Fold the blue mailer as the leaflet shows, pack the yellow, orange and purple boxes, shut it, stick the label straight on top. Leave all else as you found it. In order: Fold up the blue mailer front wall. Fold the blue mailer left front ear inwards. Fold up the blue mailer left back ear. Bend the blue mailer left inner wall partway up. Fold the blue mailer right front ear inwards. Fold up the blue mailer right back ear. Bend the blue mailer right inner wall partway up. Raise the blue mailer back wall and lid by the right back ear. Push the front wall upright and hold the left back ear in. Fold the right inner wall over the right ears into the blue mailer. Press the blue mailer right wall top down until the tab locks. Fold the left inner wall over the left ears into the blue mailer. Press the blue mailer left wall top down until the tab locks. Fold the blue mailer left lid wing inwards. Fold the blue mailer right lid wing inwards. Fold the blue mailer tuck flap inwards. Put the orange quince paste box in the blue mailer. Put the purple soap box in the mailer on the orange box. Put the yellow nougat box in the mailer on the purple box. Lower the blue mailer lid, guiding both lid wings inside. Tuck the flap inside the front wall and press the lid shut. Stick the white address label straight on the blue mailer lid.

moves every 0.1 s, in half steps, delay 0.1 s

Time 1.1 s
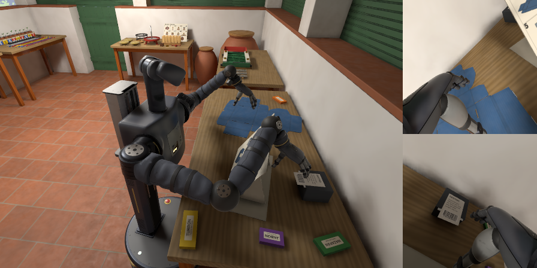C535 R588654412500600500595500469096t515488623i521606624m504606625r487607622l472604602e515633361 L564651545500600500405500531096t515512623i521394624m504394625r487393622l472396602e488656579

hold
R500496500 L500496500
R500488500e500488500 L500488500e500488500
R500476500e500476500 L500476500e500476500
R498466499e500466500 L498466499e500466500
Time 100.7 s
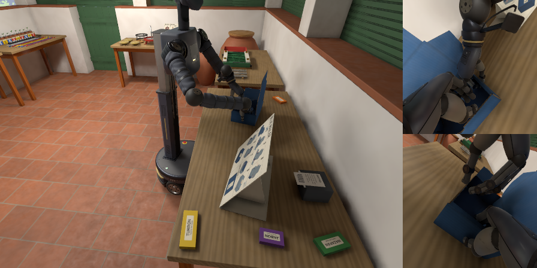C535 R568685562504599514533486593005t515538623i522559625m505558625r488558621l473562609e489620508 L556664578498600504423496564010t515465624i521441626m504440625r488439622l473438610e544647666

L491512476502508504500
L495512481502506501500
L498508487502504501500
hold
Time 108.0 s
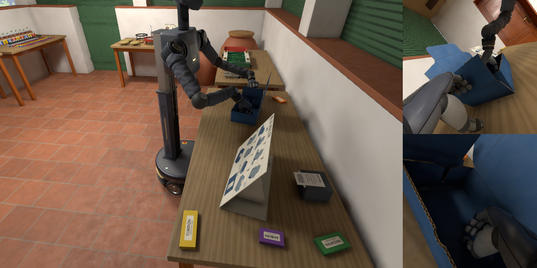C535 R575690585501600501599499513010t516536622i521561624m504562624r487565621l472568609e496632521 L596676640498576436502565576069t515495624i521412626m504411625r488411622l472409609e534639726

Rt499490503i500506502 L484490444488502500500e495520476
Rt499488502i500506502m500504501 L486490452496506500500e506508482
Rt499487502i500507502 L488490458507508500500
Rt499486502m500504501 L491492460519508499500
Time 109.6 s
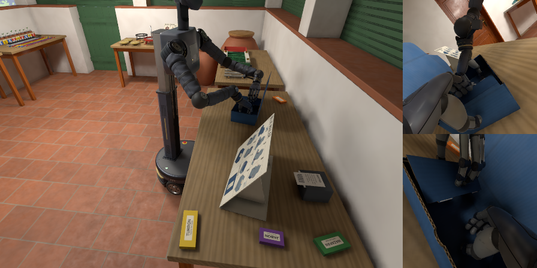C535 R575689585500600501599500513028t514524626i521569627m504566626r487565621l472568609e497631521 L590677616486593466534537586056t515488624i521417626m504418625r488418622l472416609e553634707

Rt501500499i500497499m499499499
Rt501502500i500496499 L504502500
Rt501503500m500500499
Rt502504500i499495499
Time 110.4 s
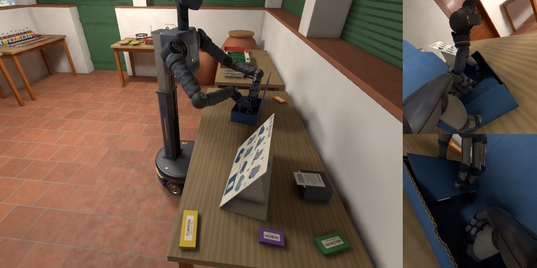C535 R574690585499600500599501513024t514526624i521564625m504565625r487565621l472568609e497631521 L590678616488595471535531588054t515488624i521418625m504419625r488418622l472417609e554634706

Rt502506500 L501518491530500488500l500504500e524478491
L501520491530500488500t500494500i500504500m500503500r500503500l500502500
Rt502506499i501500500 L501520494529500489500t500494500i500504500m500503500r499503500l500503500
Rt502507499 L502518497527500490500t500493499m500504499r499503500
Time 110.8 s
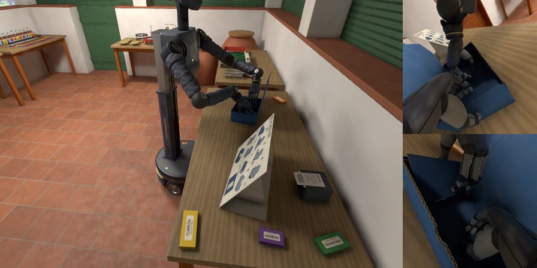C535 R574690585499600500599501513023t514526625i521564625m504565625r487565621l472568609e497631521 L589680615496599490537511592046t515483624i521422625m504421625r488424622l472422609e558630704

L503518499524500491500t501491499i500504500m500504500r500503500l500503500
Rt502508499i500501500 L503516499520500493500t501490498i500505499m500504499r500503500l500503500
L503514502516502496500t501490498i500506499m500504500r500503500l500503500
Rt503508499 L505512503511502497500t501489498i500505499r500503500l500503500
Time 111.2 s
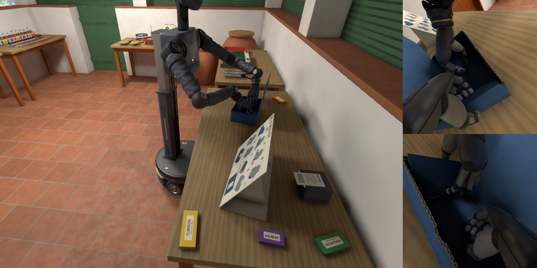C535 R574690584499600500599501513023t515527625i521564625m504565625r487565621l472568609e497631521 L590683616504600508537491593037t515478624i521427625m504426625r487428622l472426609e561627701

L505512503506500497500t501489499i500505500m500503500
Rt503509498 L505510503t501489498i500506499m500503499r500502500l500502500
L504508505502502501500t500488498i500507499m500504499r500503499l500502500
Ri499500500 L506508506501504503500t500487497i500508498m500505499r500504499l500503500
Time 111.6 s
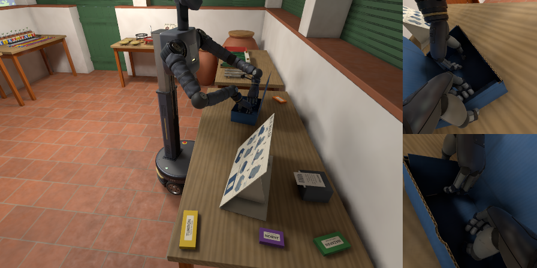C535 R574690584499600500599501513022t515527625i521565625m504565625r487565621l472568609e497631521 L590684617506599514537484592029t516474623i521430625m504429625r487431622l472429609e562627699

Rt503509498 L506506506499504502500t501487497i500509498m500505499
Rt503510498 L504506505499504502500t501487496i500510498m500506499
L504504505494504503500t501486496i500511498r501503499l501501500
L505502507483502509500t501485496i500511498m500506499l501501500
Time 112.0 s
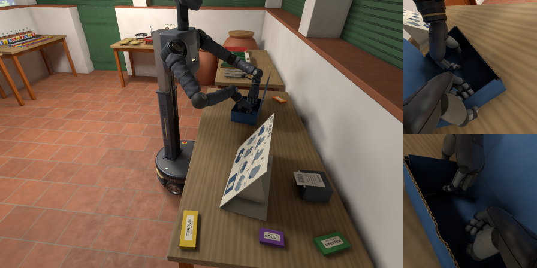C535 R574690585499600501599501513022t514527624i521565625m504565625r487565621l472568609e497631521 L590685618506599514540485591025t515470623i521431625m504431625r487433621l472432609e562627699

Rt504511498 L507500509473502514500t501484495i499512497m501507498r500503499l500502500
Ri500500501 L508498510468504516500t501484495i499513496m501507498
L508496510466504515500t502483495i499514496m500508498l500502500
L508494510466502515500
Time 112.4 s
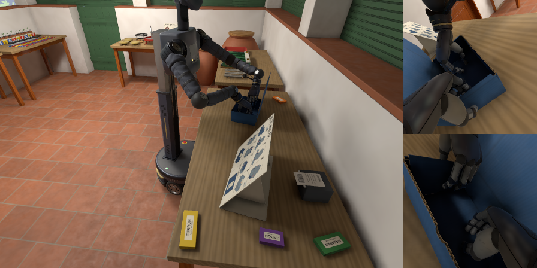C535 R574690585500600501599500513019t515530624i521564625m504565625r487565621l472568609e497631521 L590684619498600496542505590020t515467622i521433625m504433625r487434621l472434609e559629703

Rt499498501 L508492510468502516500t502482494i500515496m500508497r500503500l500502500
Rt497493502i501506502m500501501 L507492509469500514500t502481493i500517495m501509496
Rt497492502 L506492506478500510500t502481493i500518495m501510497r501504499l500502500
Rt497490502i501507502 L505492503490500506500t502479492m500510497r501505499l501503499
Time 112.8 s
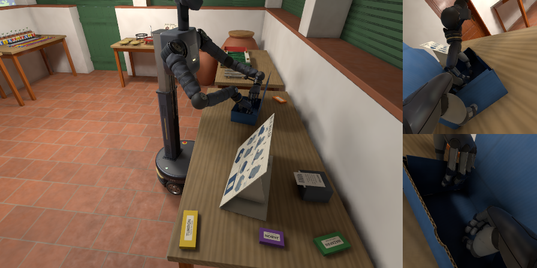C535 R575690585501600501599499513010t518537623i521560625m504564625r487565621l472568609e496632521 L591684619486595472541531586016t515465623i521434625m504434625r487435621l472436609e555634705

Rt496490502i500508502m500502501 L504494500501500498500t502477491i499518494
Rt496489502i500509502 L504496498514500492500i499518493m500510496
Rt496489502 L503498495519498491500
Rt496488502i500509502 L503500495519498491500t502476490i500518494m501510496r500504499
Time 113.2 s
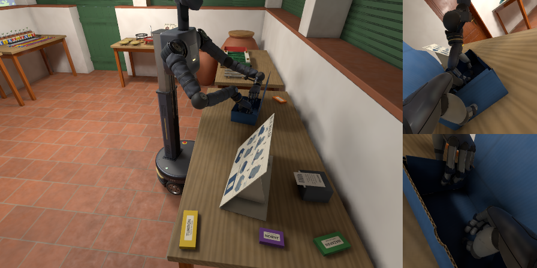C535 R575690585501600501599499513014t517534623i521561625m504565625r487565621l472568609e496632521 L591683620487595473542530586014t516465623i521436625m504436625r488437621l473438609e555633705

Rt496488501i500510501m500501501 L505502496516500493500e513482501
Rt496488501
Rt496489501i501509501 L504500498503500499500
hold
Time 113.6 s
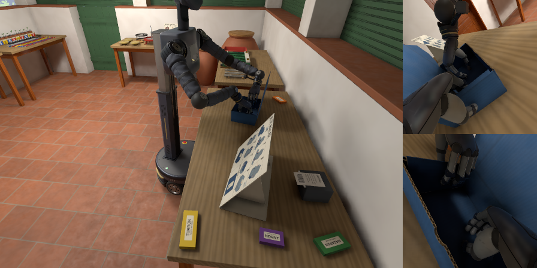C535 R575690585501600501599499513021t515529624i521566625m504565625r487565621l472568609e497631521 L591684620492598484543518588011t516464623i522438625m504439624r488439621l473439609e557630705

Rt496492502 Lt502476490m500508497
Ri500504502 L504500498496500502500
Ri500502502 L504500498491500504500
Rt498496501i500501501 L504498500488500505500
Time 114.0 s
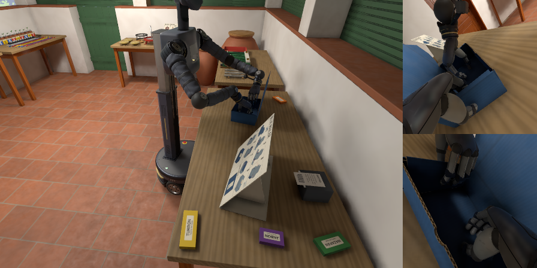C535 R575690585500600501599499513027t514525625i521569626m504565626r487565621l472568609e497631521 L591684620492598484543519588010t516464623i522439625m504439624r488440621l473439609e557631705

Rt498498501i500500501 L504498500487500506500
Rt499500500i500501500m500499499 L504498500489500507500
Rt499501500i500500499 L504496500490500506500
Rt500502500i500499500 Lt502476490i498517494m500509496r500503499
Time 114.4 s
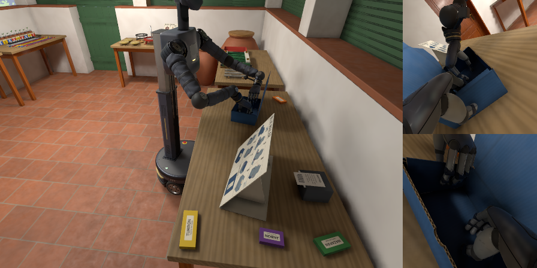C535 R575689585500600501599499513028t513523625i521568627m504565626r487565621l472568609e497631521 L591684620487596475542528586010t516464623i522438625m504439625r488439621l473439609e556632705

Rt500503500i500498500
Rt500504499i500497499
Rt501505499i500496499 L502496497
Rt501506499 L502496497500500500500
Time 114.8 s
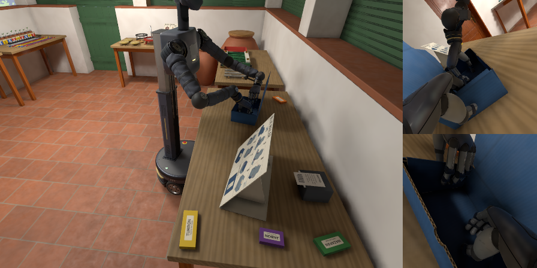C535 R575690585500600501599500513028t513524625i521569626m504565625r487565621l472568609e497631521 L591683620487595473542530586010t515464623i520439625m503439625r488439621l473438609e556633705

Rt501507499i500495499
Rt502508499i500494499 L504496498500498500500
Rt502509499
Ri500496499
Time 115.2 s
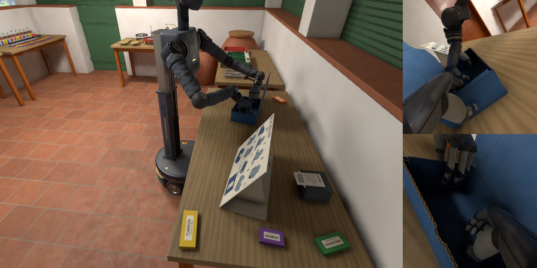C535 R574690585500600501599500513024t514525625i521564625m504565625r487565621l472568609e497631521 L591683620487596474542529586010t515464623i520439625m503439625r488440621l473439609e556633705

Rt502508499 L502496501496500502500
Rt502508499i499500500 L503494502488500505500
Rt503509499i500502501 L505492503484500507500
Ri500503501 L505492503486498508500
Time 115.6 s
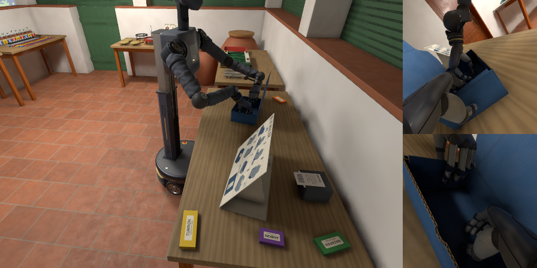C535 R574690585499600500599501513022t514527625i521562625m504565625r487565621l472568609e497631521 L591683620485594469541534584010t515464623i520439625m503439625r488439621l473438609e555633705

Rt503509499 L503492502489498507500
Rt503509499i500503501 L503492502491500504500
Rt503510498i500504500
Ri500504501
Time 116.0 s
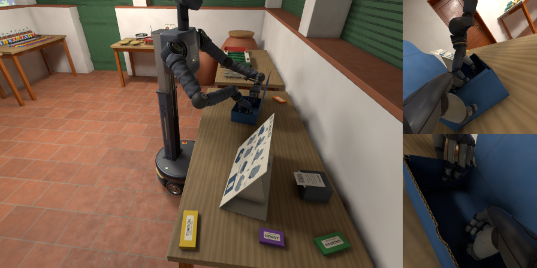C535 R574689585499600501599501513021t514527625i521562625m504565625r487565621l472568609e497631521 L591682620482591463540542582010t515465623i520439625m503439625r487439621l473437609e554635705

Rt503510498i500504501
Ri500504501 Lr500502500
hold
hold
Rt504510498i500504501
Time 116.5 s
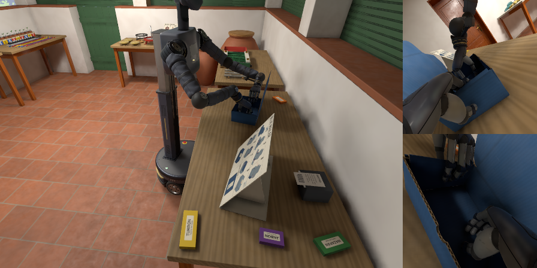C535 R574689585499600501599501513021t514528625i521564625m504565625r487565621l472568609e497631521 L591682620482591463540541582010t515465623i520439625m503440625r487439622l473437609e554635705

Ri500505501 L503496499502500501500i500515494r500503499
Ri500505502 L501496498505500499500
Rt504510498 L501496498506500497500
L502496497507500495500
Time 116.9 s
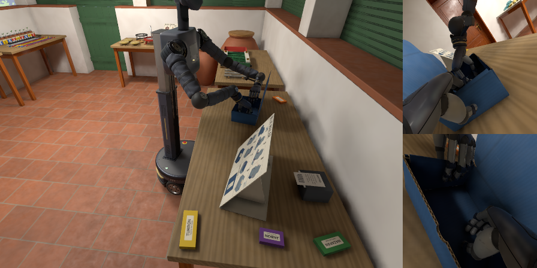C535 R574689585499600501599501513021t514528625i521564625m504565625r487565621l472568609e497631521 L591682620483592465540539583010t515465623i520440625m503440625r487440622l473438609e554634705

L502496497510498494500
Rt500499500i501509502m500501501 L500496496513498494500
Rt498493501i501510502 L500498496516500493500
Rt497492502i501511503m500502501 L500502496516500493500t503473489i500516494m501509496
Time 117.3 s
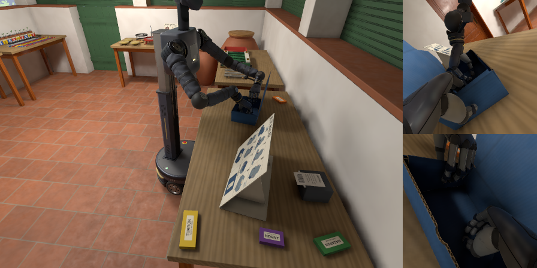C535 R575690585501600501599499513010t518538623i521561624m504564625r487565621l472568609e496631521 L591682620487595473541530586010t515465623i520440625m503441624r487441621l473439609e555633706

Rt497491502i501512503 L500504496515500495500
Rt497491502 L499500497509500496500
Rt497490502i501513502m500502501
Rt496489502 L501500498t502471488r501502499
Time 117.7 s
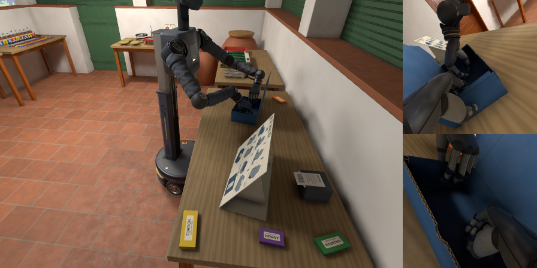C535 R575690585501600501599499513014t517534623i521562625m504564625r487565621l472568609e496632521 L591683620491598482542519588009t515466624i521442625m504442624r487442621l473439609e557631705

Rt496489502i500513502
Rt496489502
Rm500501501 L501500498
Rt497490502 L501500498503500499500
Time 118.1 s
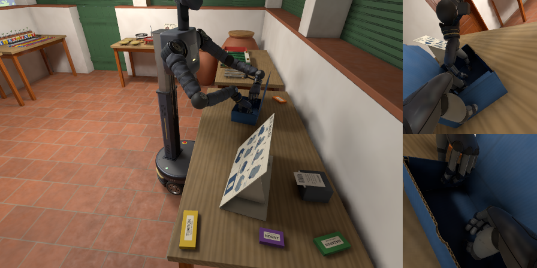C535 R575690585501600501599499513020t515531624i521567625m504565625r487565621l472568609e496631521 L591683620492598483542519589008t515465624i521442625m504442624r488442620l473439609e557631705

R496518495i501506502
R496494495 L501502498503500499500
R496464495i501502501 L499502497504500498500
R501430498t501502500i500497500m500499500 L498502499505500499500
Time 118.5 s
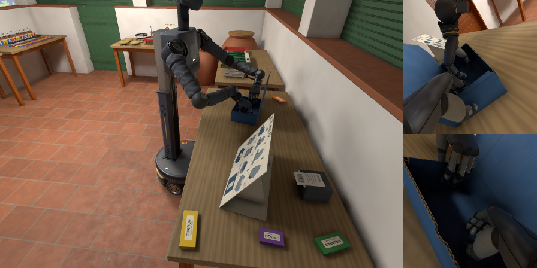C535 R574689584499600500599500513031t513523626i521573627m504566626r487565621l472568609e496631521 L592683620492598484542518589007t515464624i521442625m504442624r488442620l473439609e557631705

R497416505t502511499i499488499m500494500r500496500l500496500e519466488 L499502502505500499500
R490426541499502502500t502512498i499489498m500497499r500495500l500494500e535478511
R486444575498506503500t502520495i499486496m500495498e552496542
R487458597497508505500t501505498i500494498m500498499
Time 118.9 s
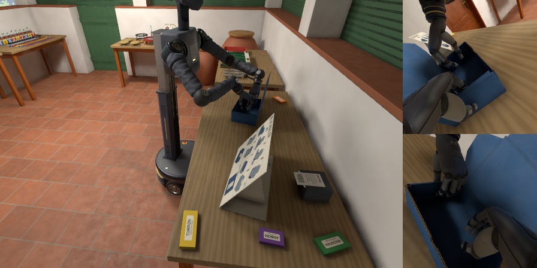C535 R573673588499600500599501512017t515530625i521563626m504562626r487562622l472564609e501626520 L591683619494599487543514589006t515463624i521442625m504442624r488442620l473439609e558630705

R489466602498508503500t501509497i500493498m500496499
R492476604498508503500t502512495i500492497m500495498
R499484601497510505500t502513495
R511500585499512506500t499492503i500504502m500502501e545502586
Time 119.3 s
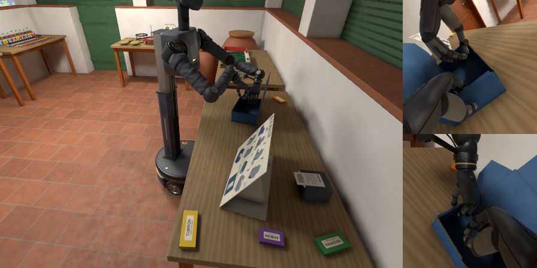C535 R571666610496600499600504505000t516543621i521554623m504557624r487560621l472562609e514628536 L592683619493599487543514589006t515463624i521442625m504442624r488442620l473439609e558630705

R517514561500514504500t499489504i500505502m500504502
R511512532501508503500
hold
R501500498i500501500
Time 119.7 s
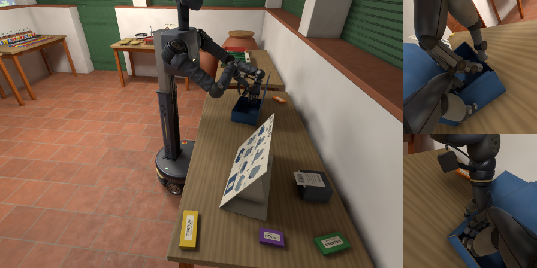C535 R573667624492600498600508497008t515535624i521558625m504559625r487560621l472562609e521629551 L592683620493599487543514589006t515463624i521442625m504442624r488442620l473439609e558630705

hold
hold
hold
R498500499 L497500501
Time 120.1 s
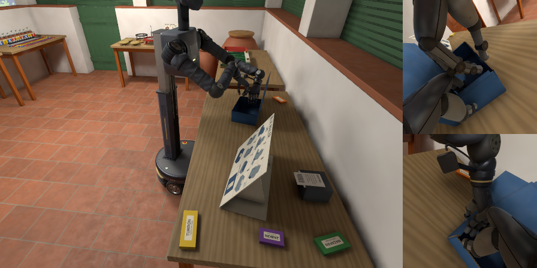C535 R574667624492600499600508497010t515534624i521559625m504559625r487560621l472562609e521629551 L591683619493599487543514589006t515463624i521442625m504442624r488442620l473439609e558630705

R498500496 L496498500t503475489
R499500497
hold
Rm500501501
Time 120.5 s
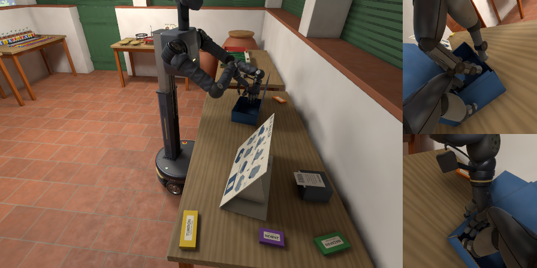C535 R573667623492600499600507497010t515534624i521559625m504559625r487560621l472562609e520629551 L591683619493599488542514589006t515463624i521442625m504443624r488443620l473439609e558630705

hold
R499506497
R499518495
R499524495m499501500
R498522496
R499522497
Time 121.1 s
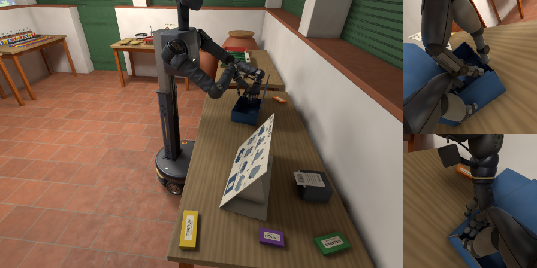C535 R573669623493600499600507497010t515534624i521559625m504559625r487560621l472562609e519630550 L591683619493599488542514589005t515463624i521442625m504443624r488443620l473439609e558630705

R498528496 Lt503474488i499514494m501508497
R498534496i501503501m500503500
R497540498499500506500i501504502m500504501
R495542497i501506503m500505501
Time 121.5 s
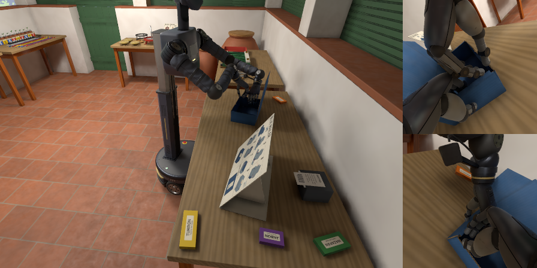C535 R574670623496600499600504497007t515534624i520556623m504557625r487560621l472562609e519631550 L591683619493599488542514590004t515462623i521443624m505443624r488443620l473439609e558630704

hold
Ri501509504m499506501r501501500 L500498500498502496500t501487495i500508497m500504498
Ri501510504m499507501 Lt500501500i500501500m500501500r500501500
Ri502511505m499507502 Lt500502500i500499500m500499500r500499500l500498500
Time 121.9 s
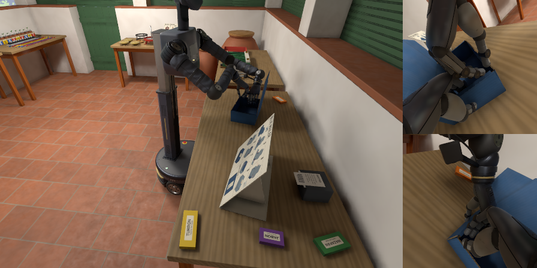C535 R574670623497600499600503497007t515534624i520554623m504557624r487560621l472562609e518631550 L591683620492599488542514590004t516461623i521442625m505442624r488442620l473439609e558630704

Ri502512505m499507502 Lt500503500i500498500m500498500r500497500l500497500
Ri502512504r500501501 Lt500503500i500497500m500496500r500496500l500495500
Ri502513503 Lt500506500i500494500m500495500r500494500l500495500
Lt500506500i500492500m500495500r500495501
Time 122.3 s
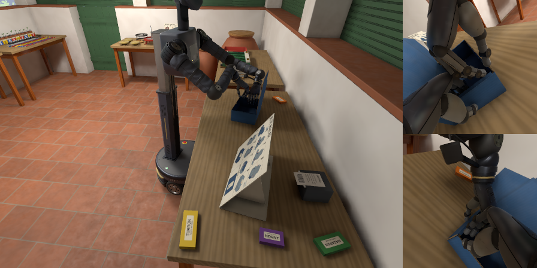C535 R574670623497600500600503497009t515534624i521556625m504559625r488560622l472562609e518631550 L591683619492599488542514590011t516466624i521440625m505440624r488440621l473435609e558630704

Ri501513503 Li500493500
Ri501513503m500505501 Lt500502501i499495501m499498501l499499501
Ri501514503r499500500 Lr499499500
Li500498500
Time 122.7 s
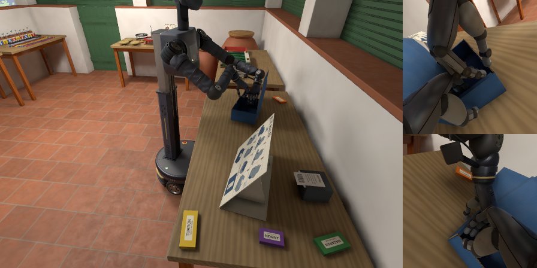C535 R574670623497600500600503497010t515534624i521557625m504560625r488561622l472562609e518632550 L591683619492599488542514589024t515472624i521430626m504435625r488435621l473431609e558630704

Ri501514504r500500499 Li500500499
Ri501514504 Li500502500
Ri501515504m500504501 Li500503500
hold
R499516495 L499490502t500504500i501497500m500496500r500495500l500496500
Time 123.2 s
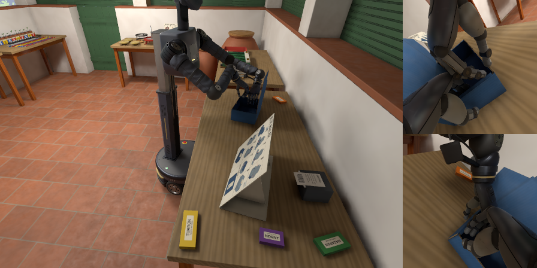C535 R574670623497600500600503497010t515534624i521558625m504561626r488560621l472562609e518632550 L591683620493599488542514589024t515472625i521432625m504435625r487434621l472431610e558630704

R499478495i501516504m500503501r500500501e514482499 L500472500i501496500
R493450477r500500501 L502446501i501496500e509476519
R476442446i500497499m500501500 L502418501t500502500i499500500e516464521
R469460438t500492500i499497497m500509499r500508500l500508500 L504422516498498499500i499502500m500499500
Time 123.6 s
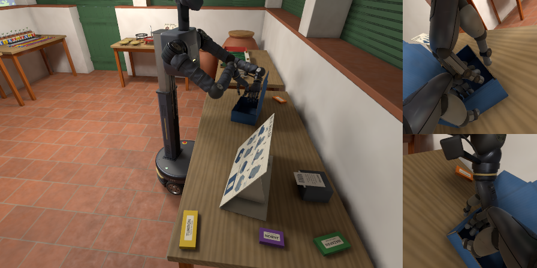C535 R573665621493600499600507498019t515534624i522573629m504563626r488560622l472562609e520629548 L591677619493599488543514589031t515475625i522429625m504431625r487429621l472428610e559628706

R482484459500498500500t500484500i499508498m500514499r500516499l500514501 L515452541495494501500
R498502480500496500500t500477500i500517498m500514499r500521500l500521501 L529480561491490504500
R504508489t500482500i500514499m500515500r500516500l500517500 L537490568490490506500
R505510484500498500500r500510500l501510499 L539492564490488506500
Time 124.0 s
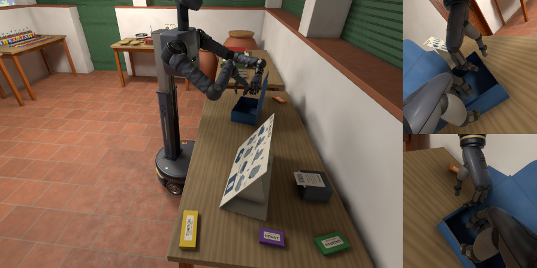C535 R568660611494600499600506499043t515519625i521578626m504576625r488576622l472577610e517627539 L594665627493598484539518590031t515476625i521430625m504430625r487429621l472427610e559623714

R502510476501496498500l501504499 L541490556490486506500
R502510469501496498500l500502500 L545490550488486505500
R507512465501496498500 L554494543486486504500
R510518459501494498500 L562500529485484505500
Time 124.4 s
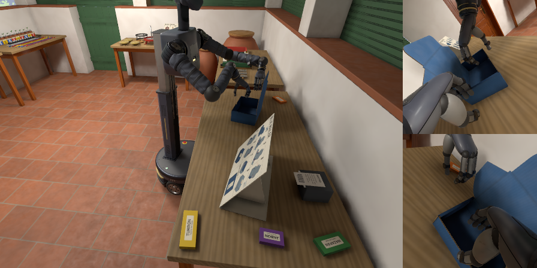C535 R569662607494600499600506501062t515508624i521585625m504586626r488585622l473588609e513627535 L604662640491596474529527592031t515476625i521430625m504430625r487429621l472427610e556622720

R510522455501494498500 L566504506485482505500
R509526449501494498500 L560508480487484506500
R506528446502492497500 L551510460489488503500e525502445
R508532447500492496500 L541512445490490501500e523502444
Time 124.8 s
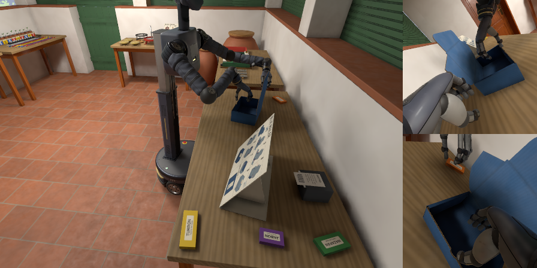C535 R572667597495600499600505506062t515508624i521585625m504586626r488586622l472588609e507627527 L618663642490592462516539591031t515476625i521430625m504430625r487429621l472428610e559623713

R509538449500494496500 L531512439491490499500
R508544451501494498500 L518510441492494498500
R508548451501494498500e469498475 L506504446495496497500
R506548457502494497500e473498479 L495500458497498498500
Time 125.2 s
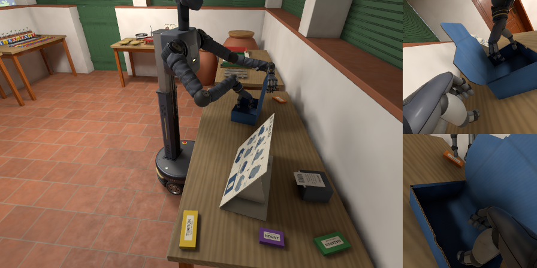C535 R573675585498600500599502511062t515508624i521585625m504586626r488586622l472588609e499627519 L625665629492589455510546588031t515476625i521430625m504430625r487429621l472427610e563624701

R505544468502496497500 L485496475497502498500
R502540480499496497500 L485494489
R500538493 L494496499
R500536500500500500500 L497500501
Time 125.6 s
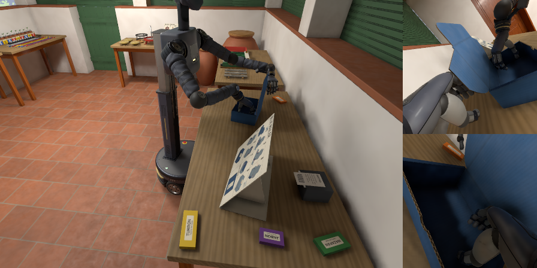C535 R575685578500600500599500515062t515508624i521585625m504586626r488586622l472588609e494628517 L623664622493588453511547587031t515476625i521430625m504430625r487429621l472427610e563626699

R500532500
R500522500
hold
hold
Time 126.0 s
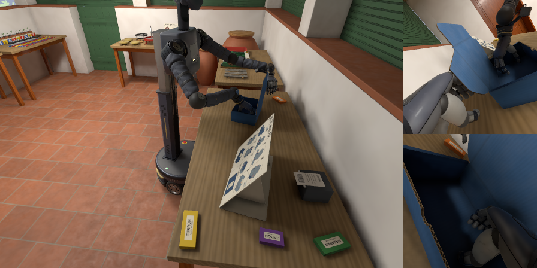C535 R575690578501600500599499516062t515507624i521585625m504584625r488586622l472588609e493630518 L622664622494588453511547587031t515476625i521430625m504430625r487429621l472427610e562626700

hold
Ri500501500
Rm500503501 L503502499
Rt501502500 L505502499
hold
